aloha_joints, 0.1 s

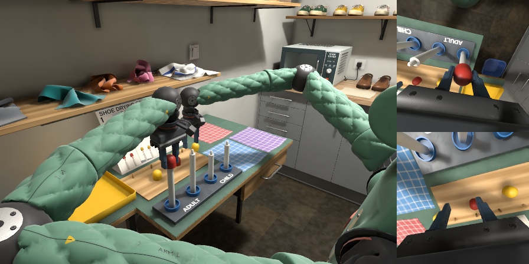R joints 113 34 -110 96 -72 82 -123, 815 -116 131, 0 0 -100, 0 100 0, 60. L joints 110 44 -92 115 -72 94 -109, 666 137 209, 0 -1 -100, 0 100 -1, 39. Torso joints 477. Base. Camera 114 603 645, 61 -67 -42, -74 -67 0
[1.925, 0.776, -1.605, 2.004, -1.264, 1.648, -1.909, 0.35, 1.981, 0.590, -1.916, 1.669, -1.250, 1.431, -2.144, 0.54, 0.477, 0.000, 0.000, 0.000]

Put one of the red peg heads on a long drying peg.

[1.921, 0.775, -1.607, 2.004, -1.268, 1.645, -1.909, 0.27, 1.980, 0.590, -1.916, 1.668, -1.250, 1.431, -2.144, 0.54, 0.477, 0.000, 0.000, 0.000]
